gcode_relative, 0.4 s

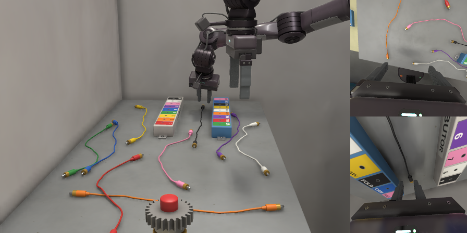R 563 -575 50, -6 -50 -86, 94 -31 11, 27. L 562 96 239, 0 0 -100, 0 -100 0, 110. Base. Camera 746 997 437, -4 -96 -28, -100 5 -1

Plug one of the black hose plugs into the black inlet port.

T1 G91 G1 X7.2 Y4.2 Z-8.4 A-2.0 B6.2 C6.6 S27.1
T2 G91 G1 X-0.3 Y-0.4 Z0.2
